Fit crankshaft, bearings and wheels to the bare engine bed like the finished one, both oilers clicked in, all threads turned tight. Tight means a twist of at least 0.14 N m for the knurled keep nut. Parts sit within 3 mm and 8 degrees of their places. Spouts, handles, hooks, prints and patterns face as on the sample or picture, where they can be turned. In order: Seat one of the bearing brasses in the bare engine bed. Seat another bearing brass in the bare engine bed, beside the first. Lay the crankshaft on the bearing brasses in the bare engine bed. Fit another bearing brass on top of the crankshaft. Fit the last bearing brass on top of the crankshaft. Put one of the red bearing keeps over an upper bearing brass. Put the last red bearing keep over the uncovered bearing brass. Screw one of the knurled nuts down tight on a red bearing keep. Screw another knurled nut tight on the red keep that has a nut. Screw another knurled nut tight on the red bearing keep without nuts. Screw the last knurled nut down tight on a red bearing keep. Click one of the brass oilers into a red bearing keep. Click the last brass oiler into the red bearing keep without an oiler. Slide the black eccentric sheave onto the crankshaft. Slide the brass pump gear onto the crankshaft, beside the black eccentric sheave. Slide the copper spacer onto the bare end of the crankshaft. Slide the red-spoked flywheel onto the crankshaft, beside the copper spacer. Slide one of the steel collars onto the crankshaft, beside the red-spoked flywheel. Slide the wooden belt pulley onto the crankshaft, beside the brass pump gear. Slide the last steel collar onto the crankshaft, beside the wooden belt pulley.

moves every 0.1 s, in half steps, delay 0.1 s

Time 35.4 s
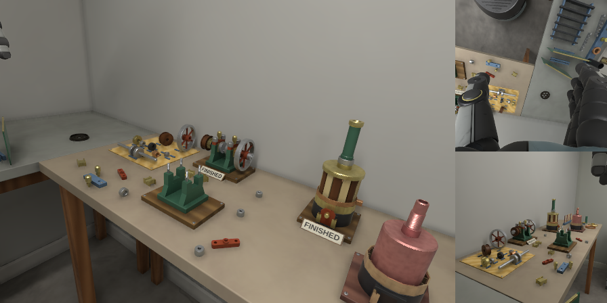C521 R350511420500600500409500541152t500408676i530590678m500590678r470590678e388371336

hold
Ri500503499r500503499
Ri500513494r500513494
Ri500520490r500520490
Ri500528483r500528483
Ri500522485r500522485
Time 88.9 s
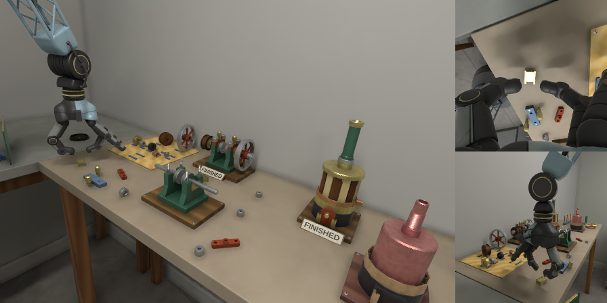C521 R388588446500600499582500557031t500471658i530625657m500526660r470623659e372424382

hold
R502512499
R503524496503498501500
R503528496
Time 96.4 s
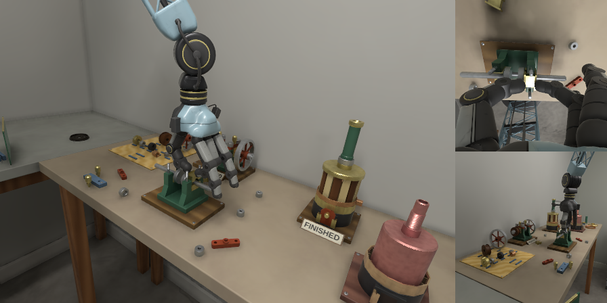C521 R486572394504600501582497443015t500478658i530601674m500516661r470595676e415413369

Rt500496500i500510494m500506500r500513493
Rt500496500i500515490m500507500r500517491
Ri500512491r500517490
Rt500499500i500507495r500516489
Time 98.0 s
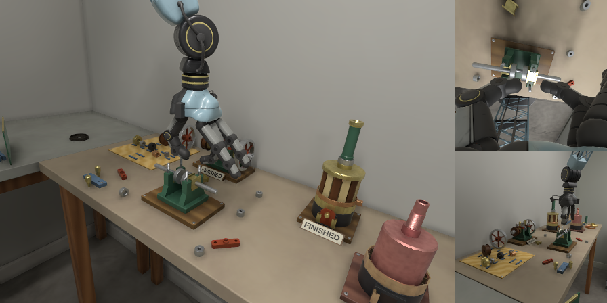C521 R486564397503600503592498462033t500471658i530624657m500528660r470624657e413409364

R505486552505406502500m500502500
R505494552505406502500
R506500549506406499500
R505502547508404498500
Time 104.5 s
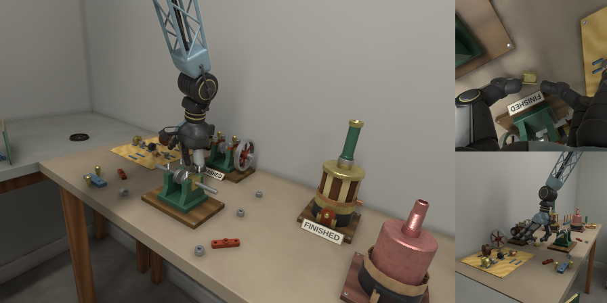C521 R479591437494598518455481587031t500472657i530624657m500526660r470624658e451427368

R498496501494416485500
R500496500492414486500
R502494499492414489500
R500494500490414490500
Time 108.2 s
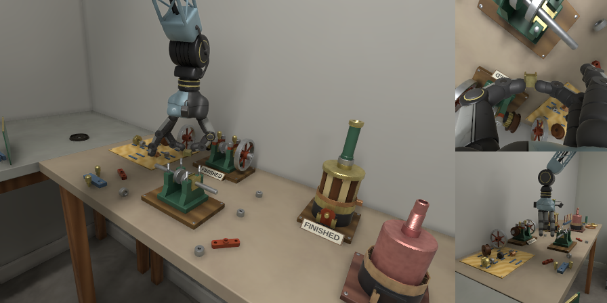C521 R477571430501600501400501502015t500479658i530598675m500517660r470607671e444414357

R487462416498558501500r500496502
R488480423498548501500
R489496433498536501500r500498501
R494512455498524501500r500497502
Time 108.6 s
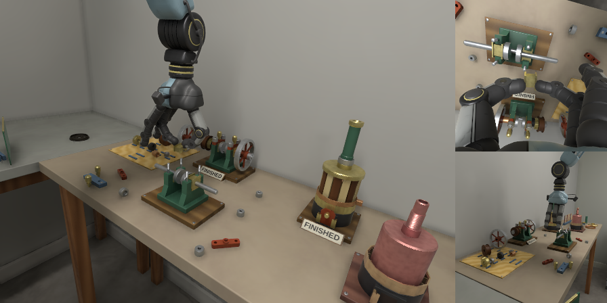C521 R474561410500600501413500549015t500479658i530595676m500517660r470604672e434404346

R497520474498514501500r500496502
R500516491498506501500r500497501
R499504498
Rr500498501
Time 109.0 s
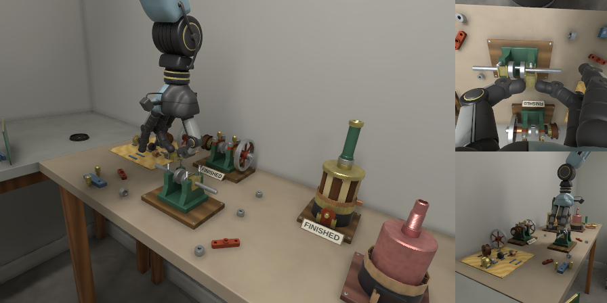C521 R473565404500600500419499559015t500479658i530595676m500517660r470600674e433404345

Rr500496502
hold
R500502500
R499504498499498503500
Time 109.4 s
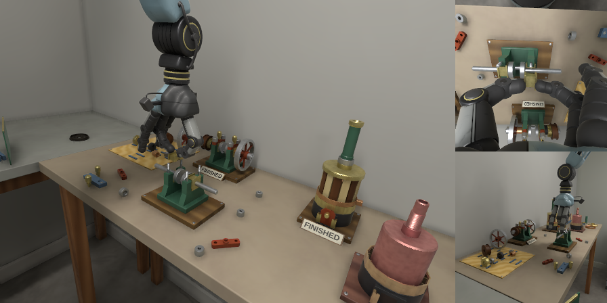C521 R473564404500600500419500559015t500479658i530595676m500517660r470598675e433403345

R499508498r500498500
R500510500501498502500
R498510501
R500510500
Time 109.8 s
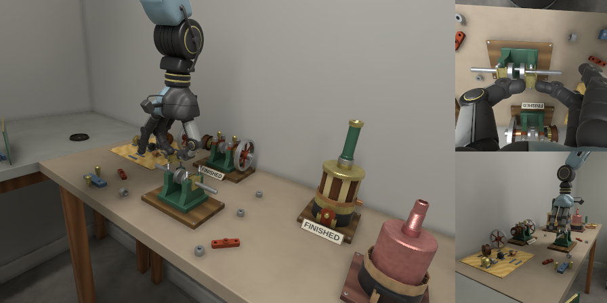C521 R472566403498600500419499558015t500479658i530595676m500517660r470595676e435404346

R500510500
R500510500
R500510500
R500512500
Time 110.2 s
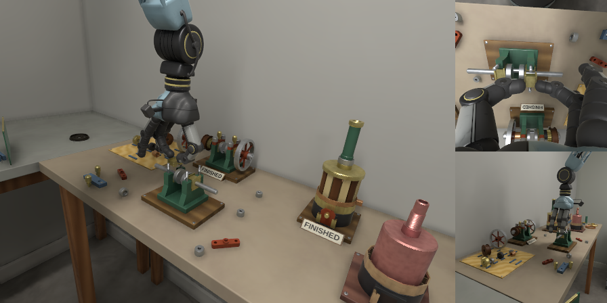C521 R472568404498600500419498558015t500479658i530595676m500517660r470595676e436405347

R500512500
R499510498
R499510498
R500510500
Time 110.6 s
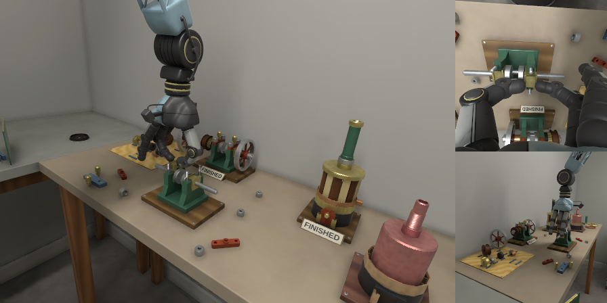C521 R472571404498600500419498558015t500479658i530595676m500517660r470595676e437407348

R500510500
R500510500
R500510500
R500500500
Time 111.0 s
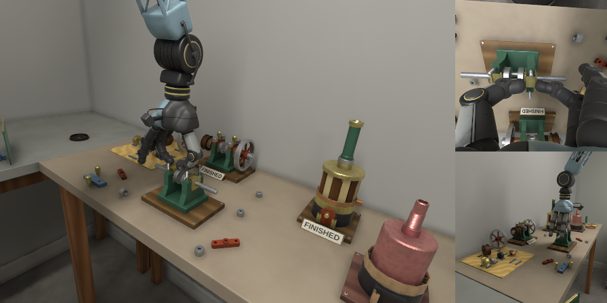C521 R472573403498600500419498558015t500479658i530595676m500517660r470595676e438408350

hold
hold
hold
hold
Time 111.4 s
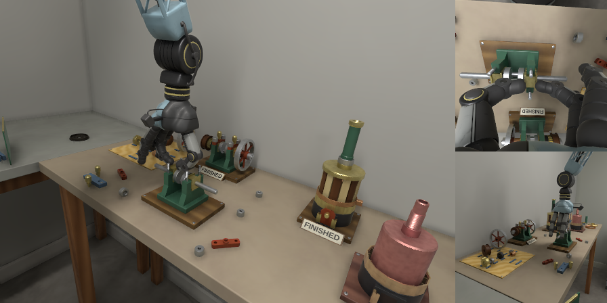C521 R472573403498600500419498558015t500479657i530595676m500517660r470595676e438408350

hold
Rt500505499
Rt500502499m500496498
Rt500500499m500500501
Rt500499500m500501500
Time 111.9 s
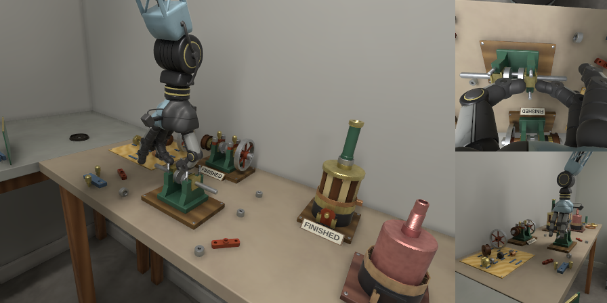C521 R472573403498600500419498558015t500479658i530595676m500517660r470595676e438408350

hold
Rt500497500i500508496m500504499r500509496
Rt500496500m500505500
Rt500495500m500505500r500507497
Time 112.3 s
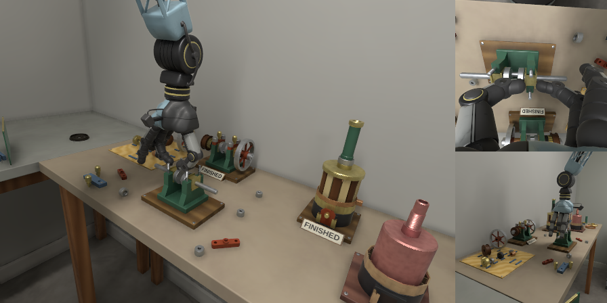C521 R472573403498600500419498558017t500478657i530596676m500519660r470597675e438408350

hold
Rm500502500
Ri500508495r500507496
Rt500500501i500514491r500513491
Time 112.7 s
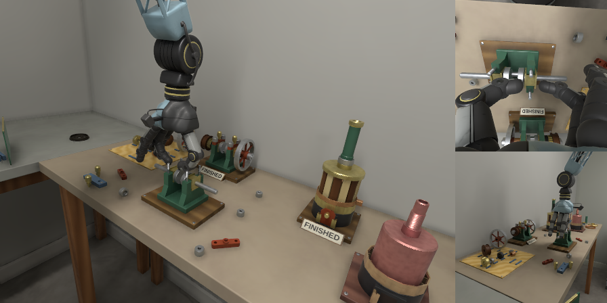C521 R472573403498600500419498558026t500474657i530602672m500523660r470604672e438408350

Ri500515490r500515489
Ri500512491r500513490
Ri500508494
hold
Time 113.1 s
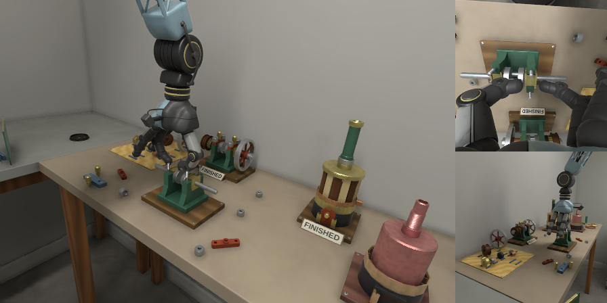C521 R472573403498600500419498558027t500474658i530619661m500524660r470620660e438408349

R500486500
R500464500i500503498m500499500r500503498
R509452488500524500500t500501500
R524454469498562501500
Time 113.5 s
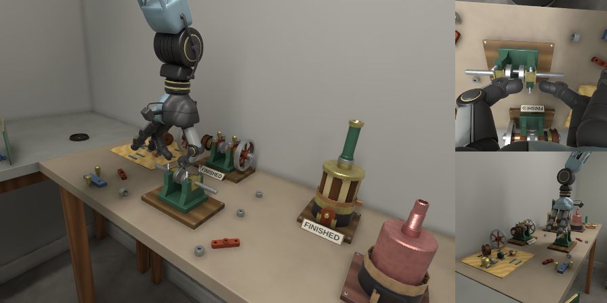C521 R473568403498600500420498560026t500474658i530624657m500524660r470624657e437406347

R535468459498588501500
R539482454497596499500
R538494457497598499500i500502498
R536500458497598499500
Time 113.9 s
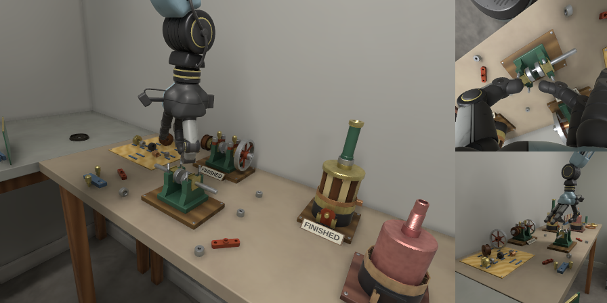C521 R480562395498600500472499596025t500474658i530623658m500523660r470625657e432402343

R535502459497596499500
R534504461497596499500
R532506462497596499500
R531508465499596498500e492508523
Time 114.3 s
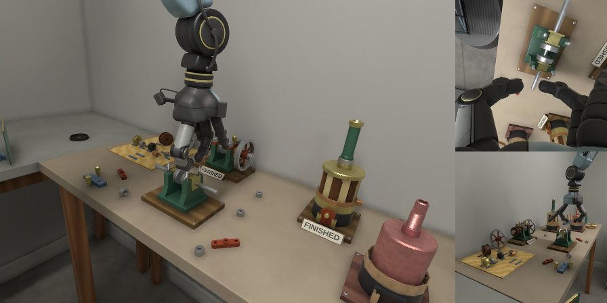C521 R487563386499600500544501590025t500474658i530623659m500523660r470625657e430402345

R529508466499596498500e491510525
R528510464499596498500e495512525
R530512463498596501500e499514528
R531514465498596501500
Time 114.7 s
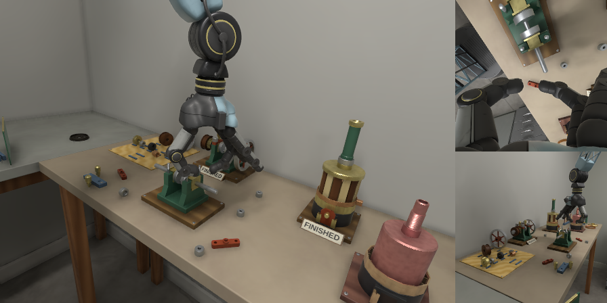C521 R493564379499600500589501546025t500474658i530623659m500523660r470625657e429404350

R531516465499596498500
R531518465499596498500
R531522465499596498500
R529526466499596498500
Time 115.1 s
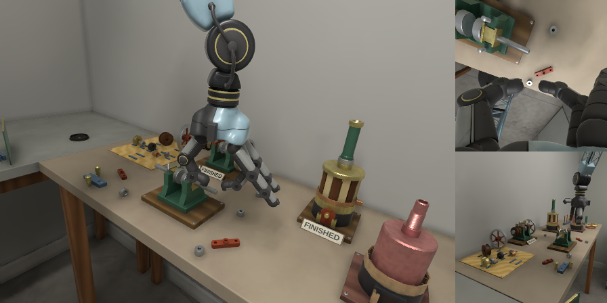C521 R501568370499600500594501466025t500474658i530623659m500523660r470625657e430408356

R529534466499596498500
R529540466500596500500
R524554473500586500500
R516566483499572498500e530556552
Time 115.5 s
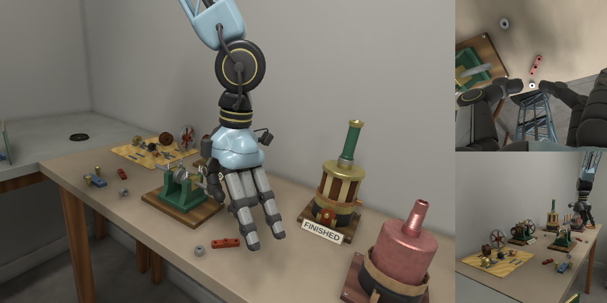C521 R507576363499600501548501412025t500474658i530623659m500523660r470625657e434416365

R506566490499548498500
R501554497
R501532497
R500512500
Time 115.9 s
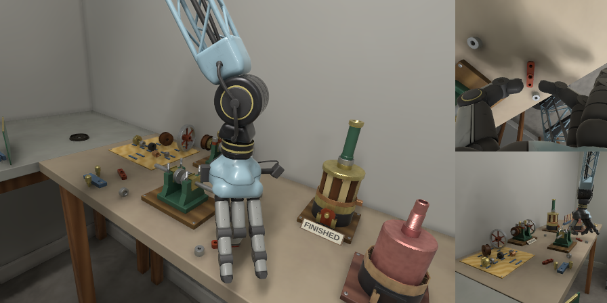C521 R508589361499600500521500402025t500474658i530623659m500523660r470625657e441426374

R498500501500500500500
hold
R500500500
R500508500
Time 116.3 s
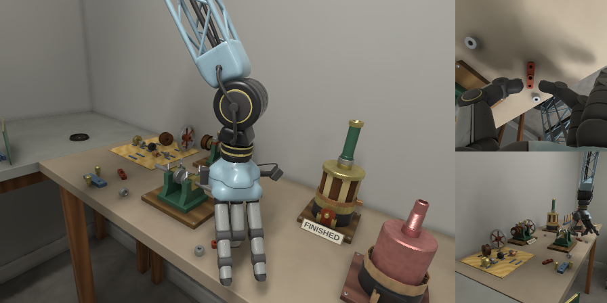C521 R508590361500600500521500402025t500474658i530623659m500523660r470625657e442427374

R500518500
R500526500
R500528500i500502498
R499522498t500504500m500496500
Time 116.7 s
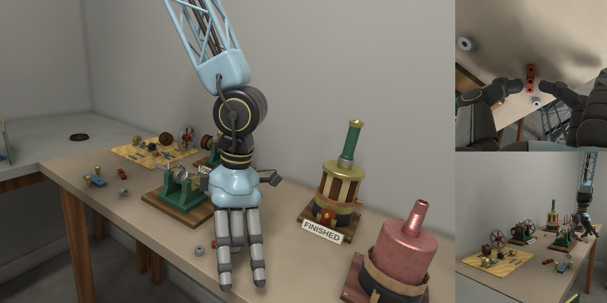C521 R508594361499600500521500402025t500474658i530623659m500523660r470625657e444429375

R499514498t500505500m500495500
R500508500m500495500
R500504500t500504500m500495500
Rt500503500m500495500
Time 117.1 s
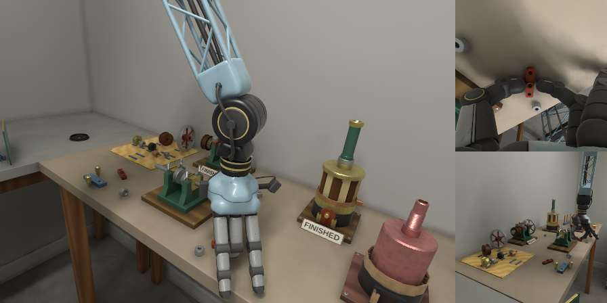C521 R508597361500600500521500402016t500479658i530622659m500518660r470625657e447431375

Rt500503500m500495500
Rt500500499m500495500
Rm500498499
Rt500502498i500500499m500496497r500498502
Rt500504498i500496503m500494496r500493506
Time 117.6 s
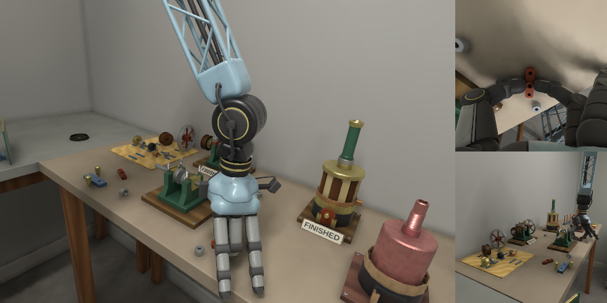C521 R508597361500600500521500402011t500479658i530622659m500514661r470625657e447431375

Rt500505498i500493506m500494496r500491508
R500500500t500505498i500493505m500493497r500491507
Rt500503499i500496503m500496498r500492506
Ri500497502r500495503
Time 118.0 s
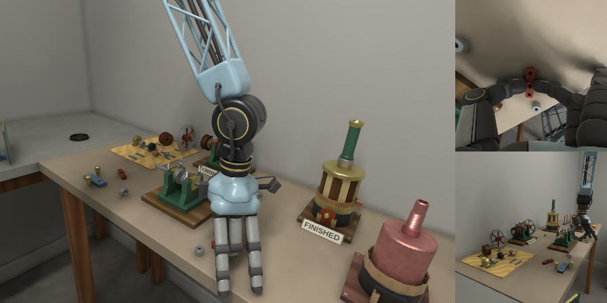C521 R508597361500600500521500402009t500481657i530616664m500513660r470615665e447431375

R499500503502502499500i500497502r500496502
Rr500497502
R500502500500500500500i500496503r500496502
R500500500
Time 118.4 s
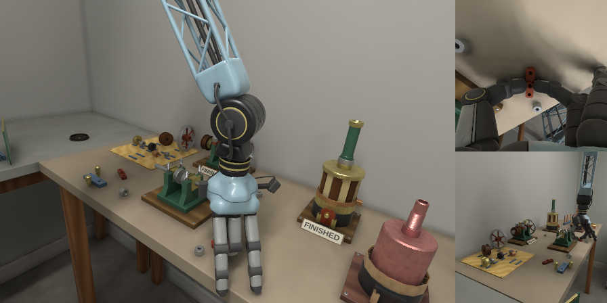C521 R508597361500600500520500402009t500481658i530615665m500513660r470610668e446431375

R500496500
R500494500
R500492500
R500482500t500503499i500499500r500501500
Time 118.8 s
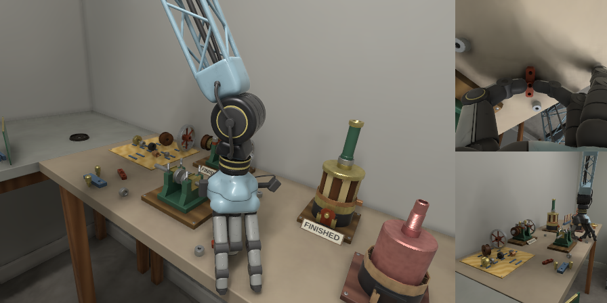C521 R508596361500600500520500402008t500481658i530613667m500513660r470607670e446430375

R500466500t500504498i500499501m500495498r500499501
R497446504500494500500i500497502m500494497r500496502
R494428510500484500500t500505498i500494504m500493497r500493504
R482420526500472500500i500496502r500493504
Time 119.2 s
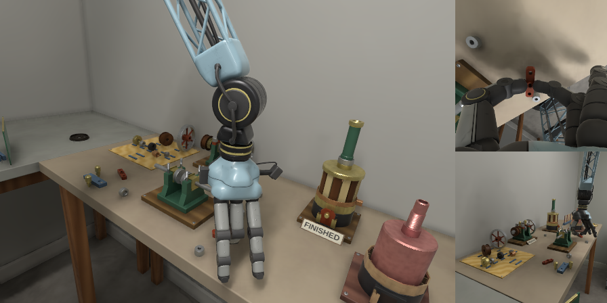C521 R508589361500600500522500402008t500481658i530612668m500513660r470606670e441426374

R470424541500462500500i500496503r500493504
R460434556498456501500i500495503m500492496r500494503e430462488
R455446568498452501500
R449458575498452501500i500499500r500497501
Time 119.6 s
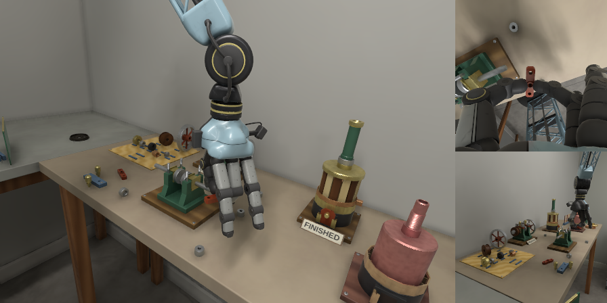C521 R503573370501600500546500411008t500482658i530606671m500513660r470598675e427416368

R450466575498454501500i500499500
R451476569498460501500i500498501
R456486562500468500500i500496502
R468494549501476502500i500496502
